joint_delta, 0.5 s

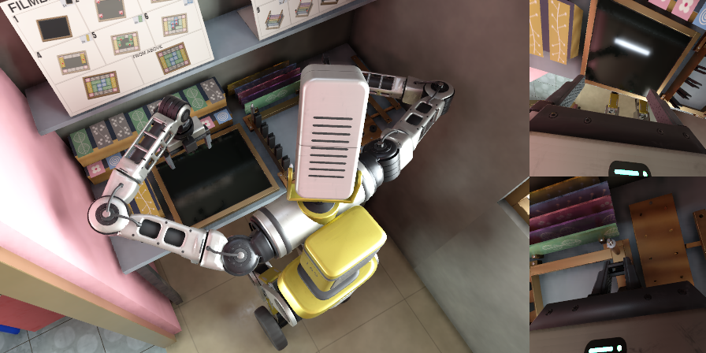R joints 65 78 -76 115 -123 61 -129, 473 -365 894, 53 -5 -85, -11 -99 0, 21. L joints 110 44 -91 108 108 -98 64, 402 168 1054, 0 0 -100, 0 -100 0, 110. Torso joints 384. Base. Camera -214 311 2049, 39 -25 -89, -56 -83 -1

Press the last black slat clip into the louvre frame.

R501501502506498505503479 L501500501500501499500500 T499 B500500500
